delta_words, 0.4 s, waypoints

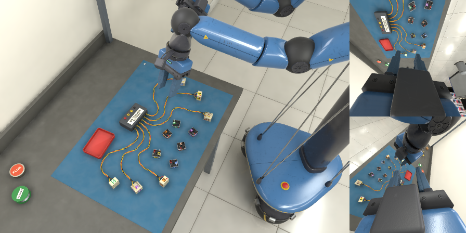R 27 630 732, -37 41 -83, -71 -71 -4, 43. L -16 736 600, -22 95 -22, 71 0 -70, 39. Camera 1011, 1 83 56, 100 -1 0

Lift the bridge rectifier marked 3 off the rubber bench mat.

R down 101 L down 102
